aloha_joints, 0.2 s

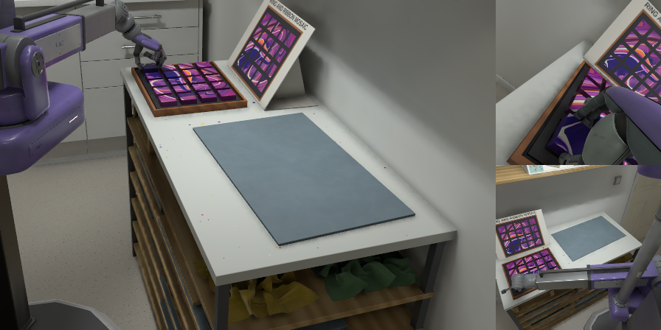R joints -96 83 234 -35 -66 70, 54 786 45, 0 1 -100, 81 59 0, 45, tips 15 16 122, 24 75 123, 6 76 123, -8 29 64, -17 31 56. Torso joints 695. Base. Camera 893 -1068 827, -21 84 -50, 96 27 5
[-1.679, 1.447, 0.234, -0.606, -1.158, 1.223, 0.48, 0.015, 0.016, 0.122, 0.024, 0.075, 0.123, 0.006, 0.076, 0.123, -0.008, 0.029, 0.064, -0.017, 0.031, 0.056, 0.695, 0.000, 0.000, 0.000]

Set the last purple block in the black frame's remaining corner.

[-1.679, 1.436, 0.235, -0.609, -1.151, 1.229, 0.32, 0.017, 0.040, 0.116, 0.023, 0.062, 0.121, 0.005, 0.064, 0.120, -0.008, 0.029, 0.063, -0.017, 0.031, 0.057, 0.695, 0.000, 0.000, 0.000]
